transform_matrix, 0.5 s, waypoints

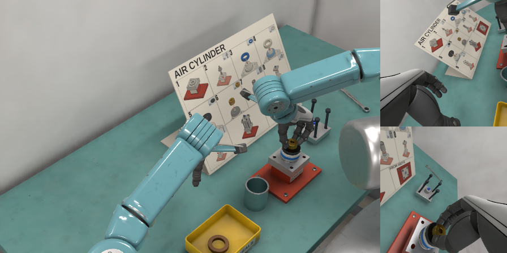R 514 -101 127, 0 0 -100, -1 -100 0, 19, tips 15 29 124, 24 63 125, 7 64 125. L 526 189 172, 0 0 -100, -96 28 0, 57, tips 15 -10 124, 21 -83 126, 4 -83 125. Base. Camera -159 616 1005, 64 -40 -66, -52 -85 0
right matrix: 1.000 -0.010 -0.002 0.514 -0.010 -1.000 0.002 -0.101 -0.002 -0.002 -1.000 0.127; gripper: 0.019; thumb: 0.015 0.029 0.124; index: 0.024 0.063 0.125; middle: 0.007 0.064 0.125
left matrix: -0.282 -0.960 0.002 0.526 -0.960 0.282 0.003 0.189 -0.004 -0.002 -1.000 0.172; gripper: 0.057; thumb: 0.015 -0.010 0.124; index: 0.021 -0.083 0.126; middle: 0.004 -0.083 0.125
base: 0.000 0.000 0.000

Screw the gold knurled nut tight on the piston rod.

right matrix: 0.957 0.289 0.001 0.514 0.289 -0.957 -0.003 -0.101 0.000 0.003 -1.000 0.127; gripper: 0.025; thumb: 0.015 0.026 0.124; index: 0.024 0.066 0.125; middle: 0.007 0.067 0.125
left matrix: -0.282 -0.959 0.002 0.526 -0.959 0.282 0.002 0.189 -0.003 -0.002 -1.000 0.172; gripper: 0.058
